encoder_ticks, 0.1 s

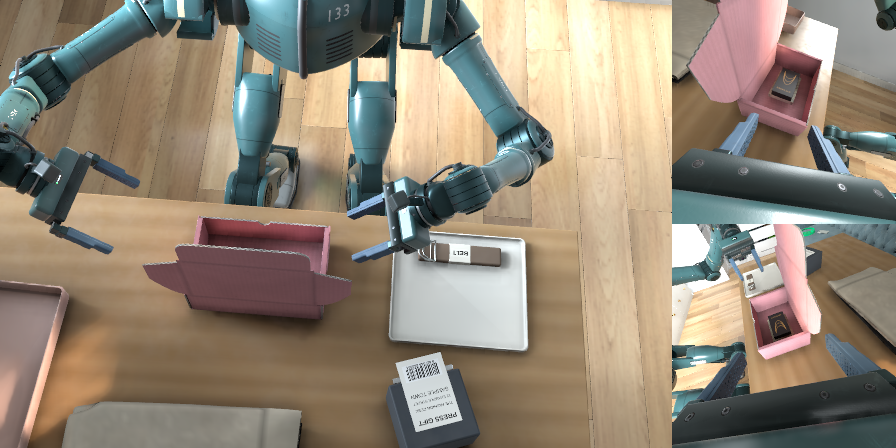R joints 71 52 -35 79 -63 94 -49, 517 -259 201, 13 81 -57, 99 -16 0, 110. L joints 57 39 -29 100 -82 86 -31, 493 124 137, 13 -77 -62, -99 -17 0, 70. Torso joints 158. Base. Camera 1060 122 1315, -44 -3 -90, -8 100 1
2854,2645,1650,2945,1329,3117,1489,110,2698,2496,1714,3184,1112,3030,1690,70,158,0,0,2048

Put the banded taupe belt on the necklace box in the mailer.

2854,2644,1650,2945,1328,3117,1489,110,2656,2568,1764,3165,1180,3064,1604,54,158,0,0,2048
